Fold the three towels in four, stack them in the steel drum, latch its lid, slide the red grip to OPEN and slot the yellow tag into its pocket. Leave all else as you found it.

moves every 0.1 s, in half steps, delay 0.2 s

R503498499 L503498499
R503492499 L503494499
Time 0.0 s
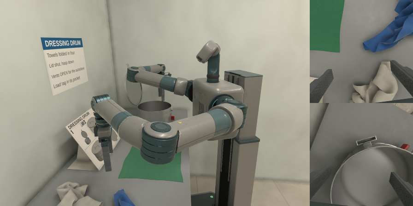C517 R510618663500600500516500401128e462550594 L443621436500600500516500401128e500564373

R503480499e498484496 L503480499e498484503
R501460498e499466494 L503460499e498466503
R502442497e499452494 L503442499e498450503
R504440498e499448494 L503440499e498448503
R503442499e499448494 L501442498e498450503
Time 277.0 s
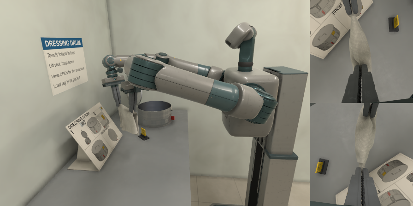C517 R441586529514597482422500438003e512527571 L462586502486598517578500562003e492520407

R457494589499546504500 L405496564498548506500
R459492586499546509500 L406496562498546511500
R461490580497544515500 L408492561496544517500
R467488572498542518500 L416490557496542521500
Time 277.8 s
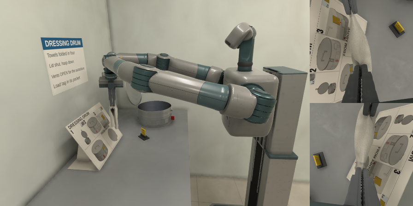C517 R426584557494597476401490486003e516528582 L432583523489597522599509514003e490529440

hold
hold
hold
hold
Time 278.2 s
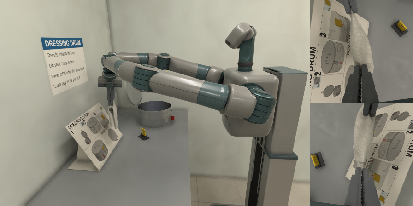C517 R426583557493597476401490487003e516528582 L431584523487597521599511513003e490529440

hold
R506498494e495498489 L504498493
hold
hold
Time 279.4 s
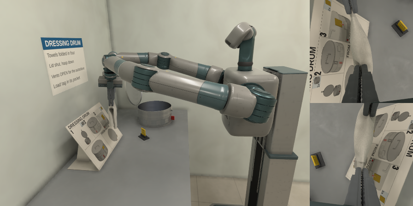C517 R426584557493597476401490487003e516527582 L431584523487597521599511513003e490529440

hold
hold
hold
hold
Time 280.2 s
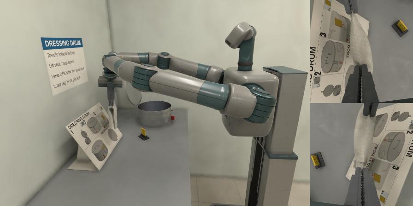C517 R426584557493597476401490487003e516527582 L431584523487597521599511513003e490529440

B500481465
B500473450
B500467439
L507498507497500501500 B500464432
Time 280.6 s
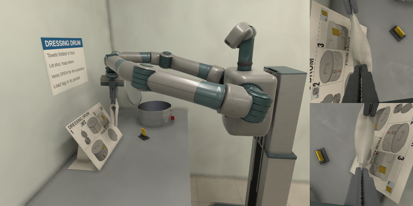C517 R431583569492597478401490492003e522527591 L434583534488597523599511508003e489529450

B499462429
L503496492 B499463429
B499466434
B500471443
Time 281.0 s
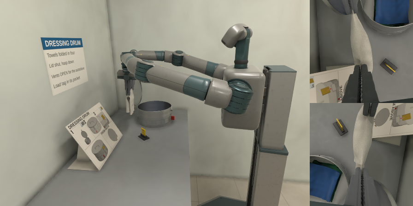C517 R460584627487597479402490514003e558527630 L455584592493597524598511486003e491529501

B500477456
B500484470
B500493486
hold
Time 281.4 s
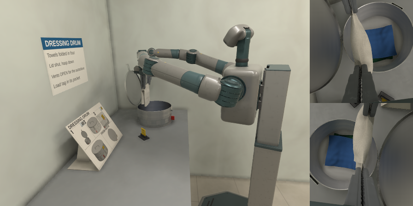C517 R488584661483597481405489529003e581527646 L478584627496597524595511471003e497529528

hold
hold
hold
hold
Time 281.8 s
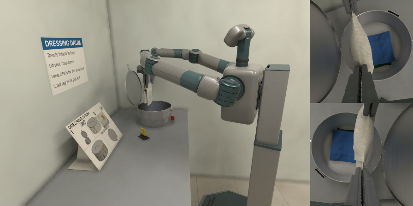C517 R489583662483597482405490531003e582527646 L479583629497597525595511470003e497529528

hold
hold
hold
L501498496
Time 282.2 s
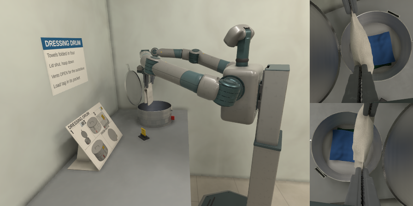C517 R490584663483597482405490531003e582527647 L480584630497597525595511469003e498529529

L502498497
R504498498
hold
hold
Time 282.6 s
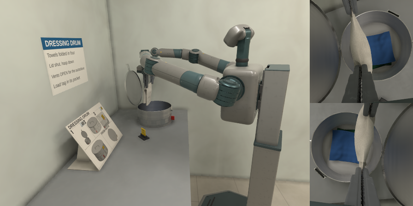C517 R490584662483597482405490531003e582527647 L479584629497597525595511470003e498529529

hold
hold
hold
hold
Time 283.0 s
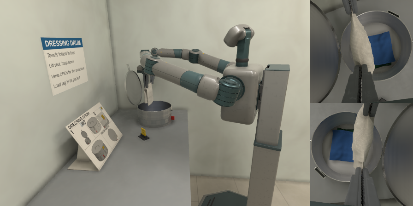C517 R490584663483597482405490531003e582527647 L479584629497597525595511470003e498529529

hold
hold
hold
hold
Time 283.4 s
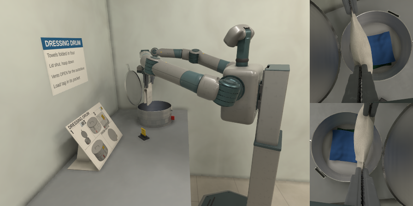C517 R490584663483597482405490531003e582527647 L479584629497597525595511470003e498529529

hold
hold
hold
hold
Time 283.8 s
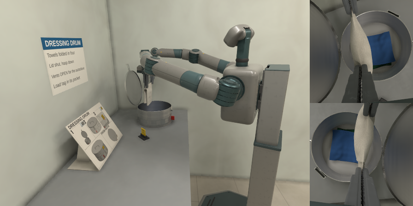C517 R490584663483597482405490531003e582527647 L479584629497597525595511470003e498529529

hold
hold
hold
hold
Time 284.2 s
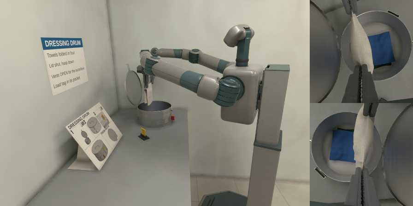C517 R490584663483597482405490531003e582527647 L479584629497597525595511470003e498529529

hold
hold
hold
hold
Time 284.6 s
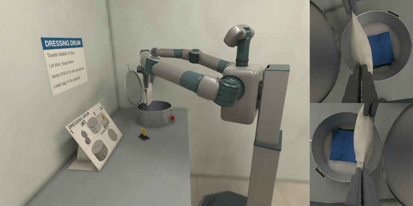C517 R490584663483597482405490531003e582527647 L479584629497597525595511470003e498529529

R483538501502500504500 L481538499502500504500
R463578504503500509500 L462578503502500508500
R447612508504498512500 L445612507502498511500
R440620510504498512500 L437622508504498512500
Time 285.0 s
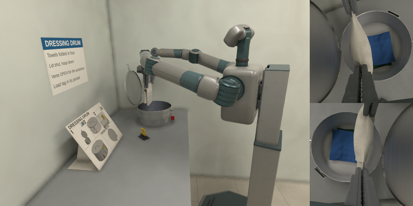C517 R489586663482597482405488531003e581530647 L478586630496597525595512470003e497532529

R441620509504498512500 L440622508506498513500
R449618504504500512500 L447618503504500512500
R479612498504500508500 L478610497503500507500
R514602490502500501500 L512602489500500500500
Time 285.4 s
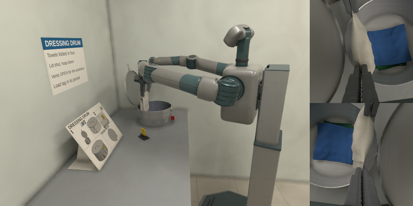C517 R478607665476596483406482529003e574543644 L468607632489596527594519471003e495544530

R554584481500500493500 L552584480498500492500
R580566474497500486500 L580568474496500488500
R592562470494500484500e551506539 L590562469496500485500
R592562470494500484500e544512534 L590564469494500484500
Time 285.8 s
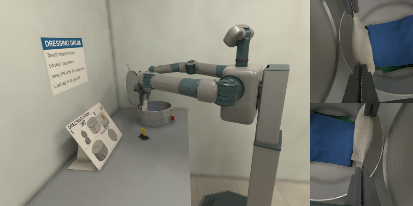C517 R480624664477596484406482529003e580549650 L470624630490596527594518471003e492552528

R587568471494500484500 L585570470495500482500
R581572472496500485500 L581574472496500485500
R574574475497500486500 L573574474497500486500
R569572476498500489500 L567572475498500489500
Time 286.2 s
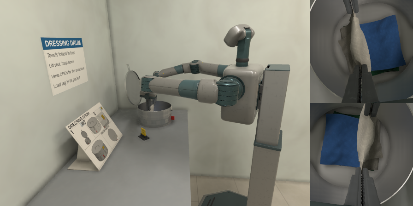C517 R494633660484597481405490529003e587550655 L483634626497597524595510471003e491556525

R566570477497500491500 L564570476497500491500
R560566478497500491500 L560568478497500491500
R544546484 L544548484
R527524492499500497513 L527524489499500497512
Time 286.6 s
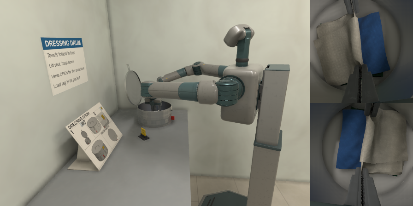C517 R507648655491597479404498530003e594556660 L496648622505597522596502471003e490564524

hold
R506492494 L506492494
R502456494 L502458497
R498418496e497454498 L498420499
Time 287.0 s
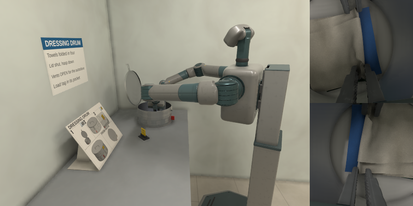C517 R511653654493597479404500530016e596557661 L500653621506597522596500471015e490566523

R490388501e492442494 L489388502
R483378503500500500534 L482378502500500500534
R475378505 L474378502
R473380508 L472380503
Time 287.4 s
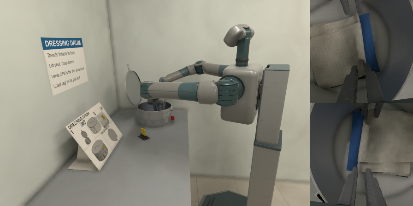C517 R510640655493597479404499530016e597548661 L500640621506597522596501471015e489558522

R472380510 L470380502
R476384508 L474386499
R484416506 L482416498
R493454500 L492454497
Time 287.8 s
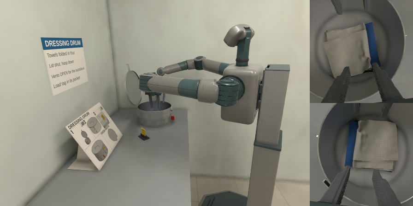C517 R506620656493597479404500530050e594540658 L495620622506597522596500471049e489547522

hold
hold
hold
R502498497
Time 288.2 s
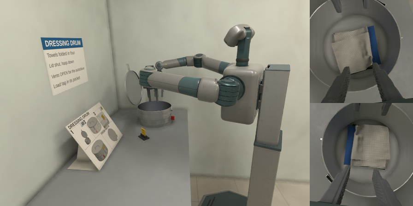C517 R504612657493597479404500530050e593537657 L493612622506597522596500471049e489544522

R513492492501502498500 L486482486494506506500
R529480486504506498500 L456452466486518517500
R543470478507508497500 L428424449478528526500
R553462475507508497500e543460512 L414408438473532533500e522426510
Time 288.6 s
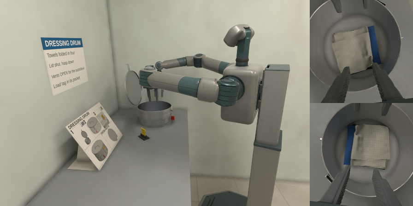C517 R505612657493598479405500530050e595536658 L492611621505598520595501469049e490542522

R557462473507510497500 L410402433472534534500
R557462473507510497500 L407400433471534536500
R555462472508510496500 L405400434471534536500
R555462472506510494500 L405400437469534535500
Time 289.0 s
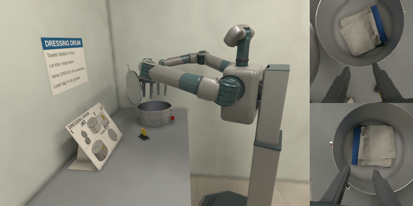C517 R512607654494598483406500534050e601531660 L480599613492599508588511454049e492533522

R557462473506508494500 L405400437469534535500
R557462473505510496500 L406400435471534536500
R557462473507510497500 L406398435472534534500
R555462472508510496500e534466499 L405396437472534534500
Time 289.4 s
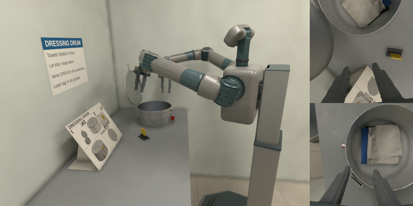C517 R522600649495599488409501540050e612523662 L461580602470595494571518432049e496519521

R555462472508508496500e536464497 L407396438471534536500
R555462472506508494500 L406396439471534536500
R557462473506510494500 L406396439471534536500
R557462473506510494500 L407396441471534536500
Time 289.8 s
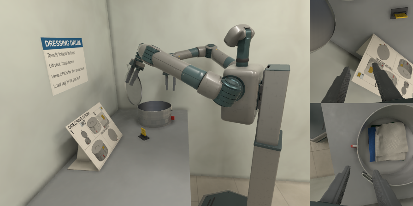C517 R531594645496600492411500545050e619517662 L446563592450586487552518417049e497510516

R557462473508510496500 L409396442471534536500
R555462472507510497500 L408394443471534536500
R557462473507510497500 L408392443472534534500
R557462473505510496500e532472492 L408394443472534534500
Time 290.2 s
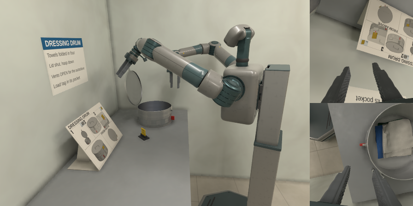C517 R541588641498600496414500551050e626512662 L430546583431571486531512406049e497503508

R546468478505508496500 L426412453478528529500
L455444470487518520500
R513490492
L495492497498502503500
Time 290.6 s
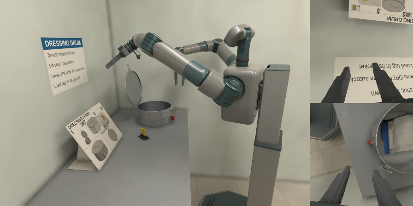C517 R549583637499600500417500555050e632508661 L416530574417555491512501401049e496498498

hold
hold
B500500499
L503498495 B500500491
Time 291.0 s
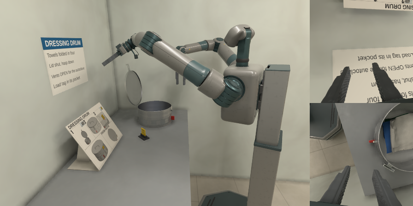C517 R550582637500600500417500556050e632508661 L414528574416553491510500401049e496498498

B500500476
B500500460
B500500446
B500500436
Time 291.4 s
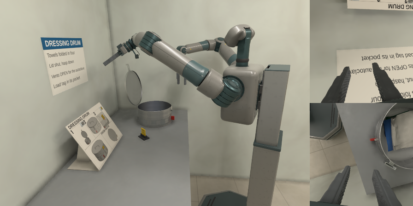C517 R554582639500600500419500558050e636508661 L416528580416553494507500400049e496498502

B500500431
B500500430
B500500434
B500500442
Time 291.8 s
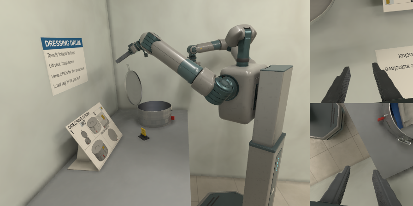C517 R583582652500600500432500573050e671508655 L436528622416553511487500401049e499498532

B500500455
B500500471
R496498495 B500500487
hold
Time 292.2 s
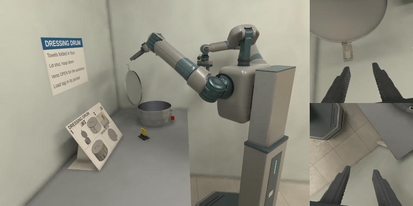C517 R606582657500600500444500583050e691508647 L456528651419553524472500404049e503498550

hold
hold
hold
hold
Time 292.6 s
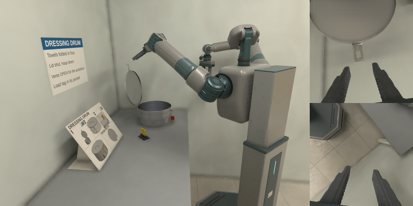C517 R607582657500600500445500584050e692508647 L457528652419553525471500404049e503498550

hold
hold
hold
L475514505
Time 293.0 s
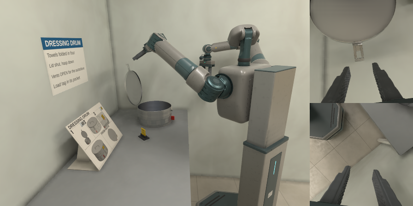C517 R607582657500600500445500584050e692508647 L458528653419553525470500404049e504498551

L451530515
L431544524500502500500
L425550527
L423550525
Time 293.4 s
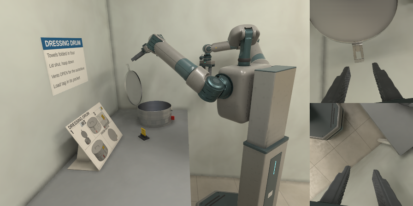C517 R607582657500600500445500584050e692508647 L452532655419553525470500405049e502502553

L430546523
L452530514
L475514505
hold
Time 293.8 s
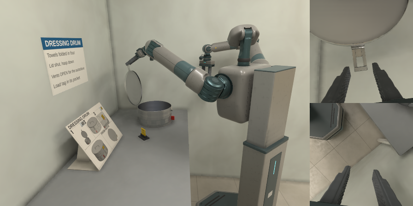C517 R607582657500600500445500584050e692508647 L440540660419553525470500405049e501509557

hold
hold
L499498497500500500497
L499498497500500500496
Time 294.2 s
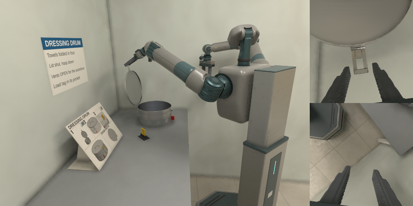C517 R607582657500600500445500584050e692508647 L439541660419553526470500405049e500510557

L502498497500500500497
L501498496
L501498496500500500497
hold
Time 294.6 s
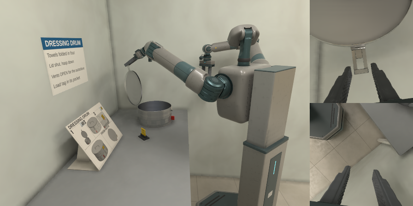C517 R607582657500600500445500584050e692508647 L439541660419553526470500405043e500510557

L501498496500500500497
hold
L501498496502500501497
hold
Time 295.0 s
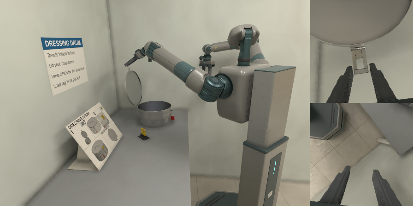C517 R607582657500600500445500584050e692508647 L439541660419553526469500405037e501510557

L501498496500500500497
hold
L501498496500500500497
hold
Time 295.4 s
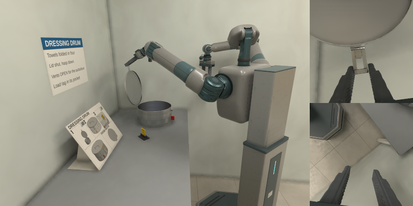C517 R607582657500600500445500584050e692508647 L439541660419553526470500405031e500510557

L501500496500500500497
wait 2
L546494482499500494508
L590490469498500489500
L628492456495500482500
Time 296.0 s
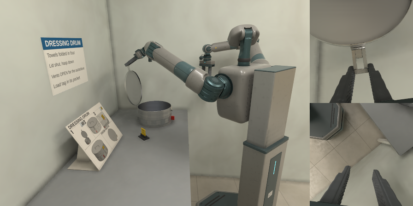C517 R607582657500600500445500584050e692508647 L439541660419553526469500405030e500509556

L640498452493500481500
L640508452493500481500
L640516452493500481500
L639526454493500481500
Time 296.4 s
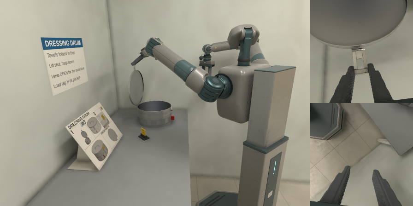C517 R607582657500600500445500584050e692508647 L459540653424560525469500405030e501502551

L639534454493500481500
L637544454493500481500
L635552456493500481500
L630562457493500481500e514500514
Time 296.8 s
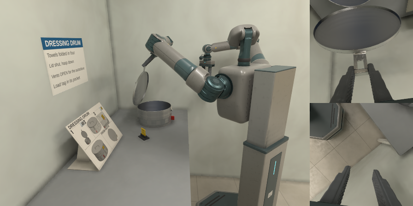C517 R607582657500600500445500584050e692508647 L481544646430568523469500405030e502498549

L626570459493500481500e514504519
L622580461494500479500
L617590462494500479500
L610598465494500479500
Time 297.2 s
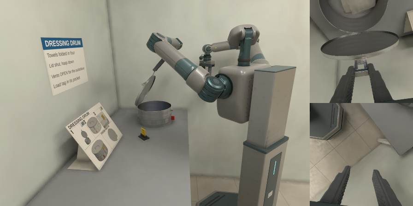C517 R607582657500600500445500584050e692508647 L500553640436574521469500405030e504498550

L602606467493500481500
L593612468493500481500
L587618471494500479500
L577624475493500481500
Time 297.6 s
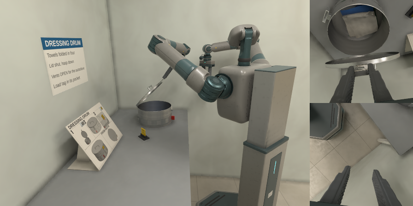C517 R607582657500600500445500584050e692508647 L520571633445581518470500405030e505503557

L569630476493500481500e498564539
L559634480495502482500
L551636481495502482500
L542628485495502482500
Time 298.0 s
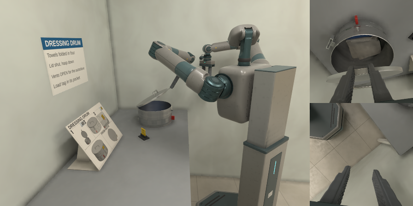C517 R607582657500600500445500584050e692508647 L533592629453587515470500405030e505513563

L532616488497500483500
L523598491497500486500
L517582492498500489500
L512572493497502491500
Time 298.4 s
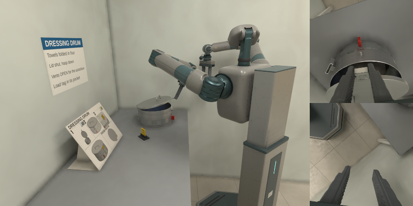C517 R607582657500600500445500584050e692508647 L540613627462591512470500405030e503526568

L508570496497502491500
L502570497498502492500
L494570498
L483564503503500507500
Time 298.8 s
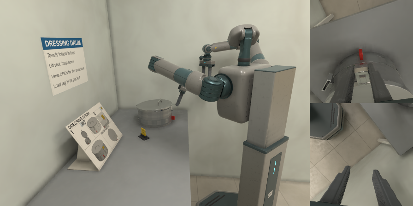C517 R607582657500600500445500584050e692508647 L541624627466593511469500405030e502533569

L472558506507500522500e525528527
L466546508512500537500
L467530509514502541500
L477516506511502531500
